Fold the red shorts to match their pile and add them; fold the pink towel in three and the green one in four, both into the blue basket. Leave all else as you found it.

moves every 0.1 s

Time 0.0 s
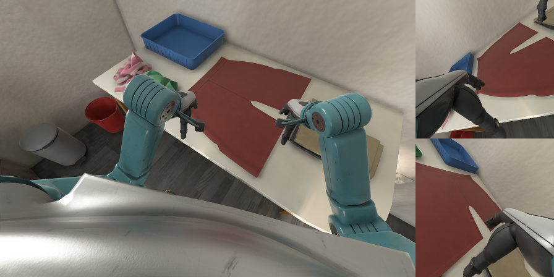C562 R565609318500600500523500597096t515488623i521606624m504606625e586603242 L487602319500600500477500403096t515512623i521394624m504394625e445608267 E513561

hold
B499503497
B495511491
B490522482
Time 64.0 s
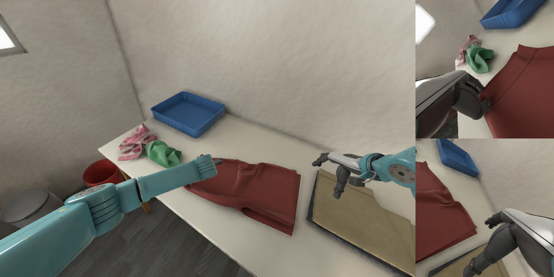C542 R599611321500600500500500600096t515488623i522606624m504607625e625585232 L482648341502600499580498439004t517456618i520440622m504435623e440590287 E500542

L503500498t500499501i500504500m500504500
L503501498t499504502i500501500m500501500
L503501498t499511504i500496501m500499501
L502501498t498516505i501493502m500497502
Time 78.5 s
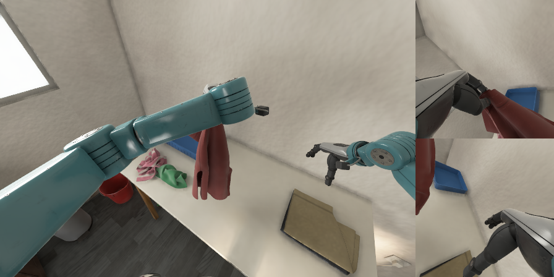C542 R599612332500600500500500600096t515488623i522606624m504607625e625582243 L506569355489591541523543412000t515452621i523441625m503442624e448561303 E500542

hold
hold
hold
hold
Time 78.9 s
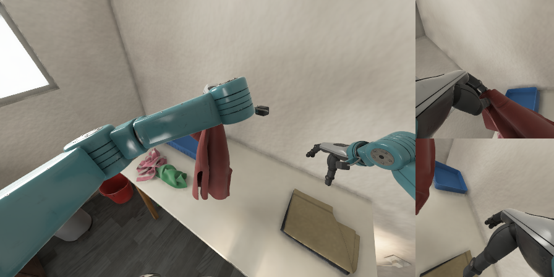C542 R599612332500600500500500600096t515488623i522606624m504607625e625582243 L506569355489591541523543412000t515452621i523441625m503442624e448561303 E500542

hold
hold
hold
hold
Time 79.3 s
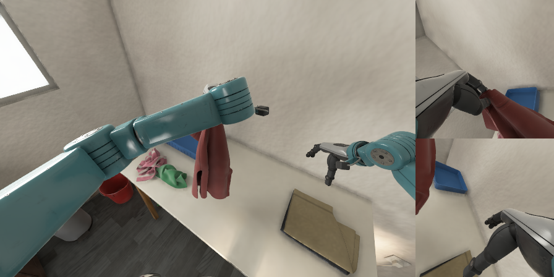C542 R599612332500600500500500600096t515488623i522606624m504607625e625582243 L506569355489591541523543412000t515452621i523441625m503442624e448561303 E500542

hold
hold
hold
hold
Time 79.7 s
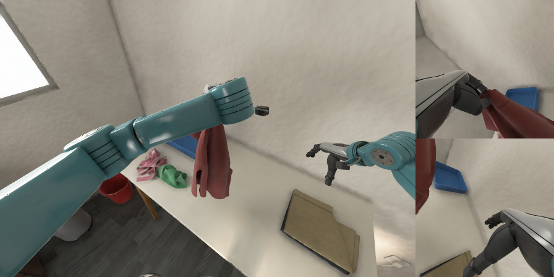C542 R599612332500600500500500600096t515488623i522606624m504607625e625582243 L506569355489591541523543412000t515452621i523441625m503442624e448561303 E500542

hold
hold
hold
R496500500504498501500 L495499500499507500500
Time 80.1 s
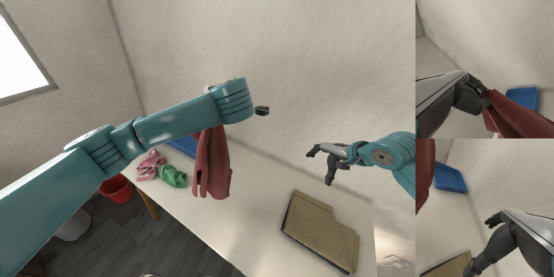C542 R599612332500600501500499600096t515488623i522606624m504607625e625582242 L506569355490591541522542412000t515452621i523441625m503442624e448561303 E500542

R492500501507495501500 L489498500498515500500
R489499501509493502500 L485498500498518500500
R489499501509492502500 L486497500498518501500
R490500501509493502500 L488497500498518501500
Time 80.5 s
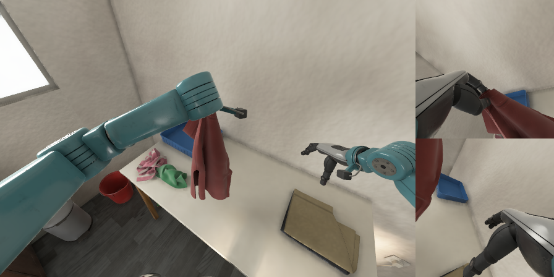C542 R595612333496599513490487599096t515488623i522606624m504607625e625584238 L501569356499592540498540408000t515452621i523441625m503442624e436563303 E500542

R491500501508493502500 L489498500497518500500
R491500501509493502500 L488499500497517500500
R490501501509493502500 L488498500498517500500
R490501500509493502500 L489498499498518500500e470499492
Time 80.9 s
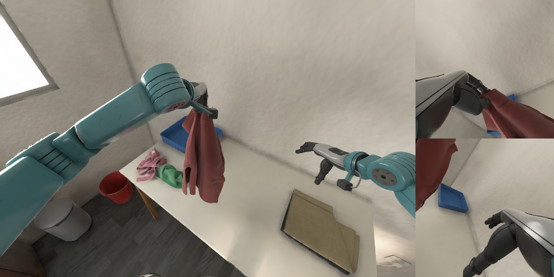C542 R591612334492596525481474595096t515488623i522606624m504607625e624586233 L496568355508593536475536410000t515452621i523441625m503442624e423564300 E500542

R490500499508493502500 L489498499498518500500
R491500500509493502500 L490498498498518500500
R491500500509493502500 L491499498498518501500
R491501499509493502500 L491498498498518501500
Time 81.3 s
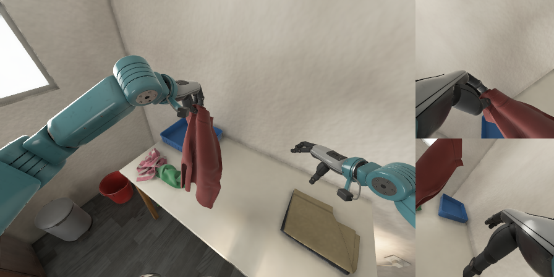C542 R586611335486592536472461588096t515488623i522606624m504607625e623587229 L492568354515594530451534419000t515452621i523441625m503442624e413563297 E500542

R491501499508493502500 L492498497497518500500
R492501499508493502500 L493499496497518500500
R491501499508492502500 L494499496498518500500
R491501499508492503500 L495499496499518500500m502511495
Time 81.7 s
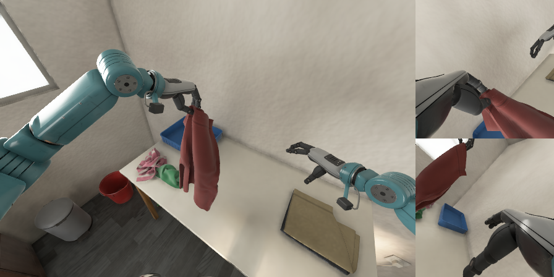C542 R582611335479587545464450579096t515488623i522606624m504607625e624586227 L490568353522595522432531434000t515452621i523441625m503442624e407562294 E500542

R492501498506492504500 L495499495499517501500
R492502498505492505500e509486502 L495499494499518501500
R492501499505492505500 L495499495500518501500
R493501499505493504500 L496500495500518501500t504473484
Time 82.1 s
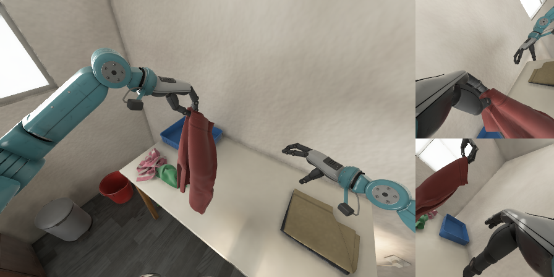C542 R578612334468581549459442570096t515488623i522606624m504607625e627581227 L488568350525595515417530453000t516452621i523440626m504443624e405562293 E500542

R493501498505493504500 L496500495499518501500
R492501498505492504500 L496499494499518501500
R491502498505492504500 L496498494500518500500i496526488
R491502498505492505500 L496499494500518500500
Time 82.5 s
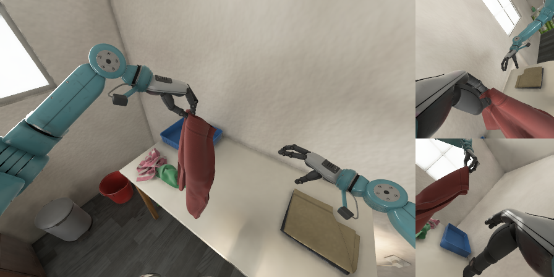C542 R575612333458576550455435561096t515488623i522606624m504607625e621590226 L486568348528596508407529477000t517452621i524440626m505443624e407562294 E500542

R491502497505492505500 L496499494500518501500
R492502497506492504500 L496499494500518501500m500511495
R492502497506492504500 L496499494499518501500t503472484
R492502496505492504500 L496500494499518501500
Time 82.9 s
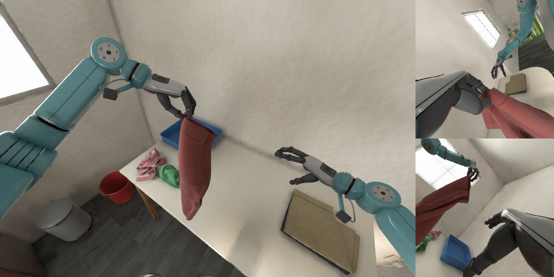C542 R571613332448568551453427550096t515488623i522606624m504607625e613599227 L484568345528596500404528502000t517452621i524440626m504443624e411560297 E500542

R492502496505492504500 L497499494500518501500m501511495
R492503497505492504500 L497499494500518501500t503472483i495527487
R492503497505492505500 L496499494500518502500
R492503496505492505500 L496500494500518502500
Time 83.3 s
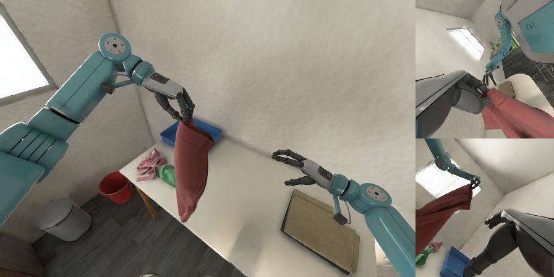C542 R567614331437561549453421539096t515488623i522606624m504607625e607603229 L483568342526596493407526527000t517452621i524440626m504443624e416558300 E500542

R493503496504493504500 L497499494499516501500
R495502497502496502500 L499499495499510501500
R498500499501498501500 L500499498500504501500m501511495
hold
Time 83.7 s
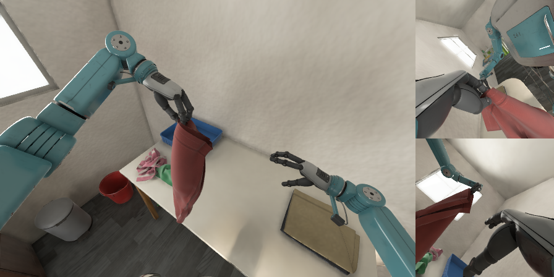C542 R565614330433557548454418533096t515488623i522606624m504607625e605605231 L482568340524597490411526538000t517452621i524440626m504444624e420556302 E500542

R500500500
hold
hold
hold
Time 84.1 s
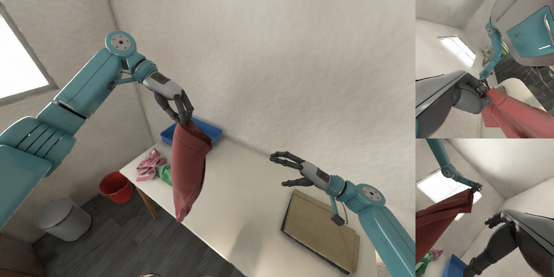C542 R565614330433557547454418533096t515488623i522606624m504607625e605605231 L482568340523597490411526538000t517452621i524440626m504444624e420556302 E500542

hold
hold
hold
hold
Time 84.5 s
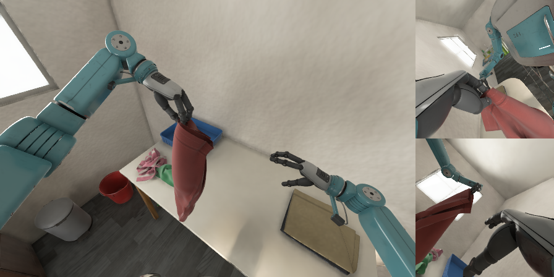C542 R565614330433557547454418533096t515488623i522606624m504607625e605605231 L482568340523597490411526538000t517452621i524440626m504444624e420556302 E500542

hold
hold
hold
hold
